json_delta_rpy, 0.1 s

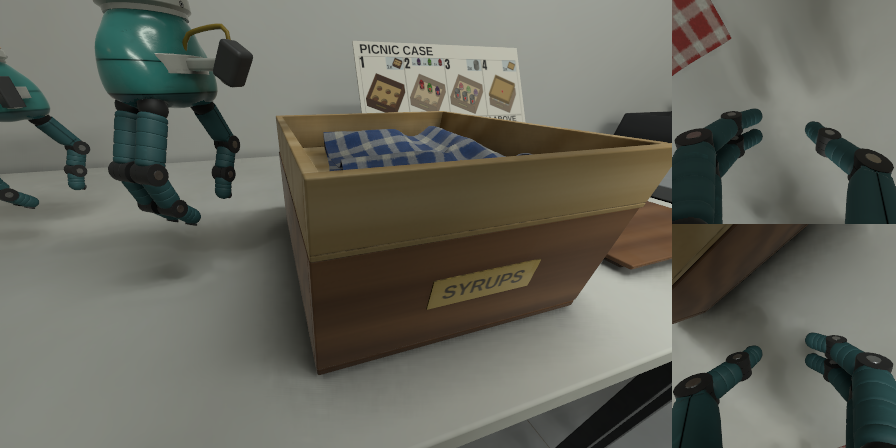R 428 142 885, 1 0 -100, -95 30 -1, 42, tips 0 -30 145, 12 29 146, -12 29 147. L 510 401 863, 0 0 -100, 96 -29 0, 42, tips 0 30 146, 12 -29 147, -12 -29 147. Base. Head 0 30. Camera 193 0 987, 87 0 -50, 0 -100 0

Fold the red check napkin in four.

{"base": {"forward": -0.1, "left": 0.9, "turn_left": 0.2}}
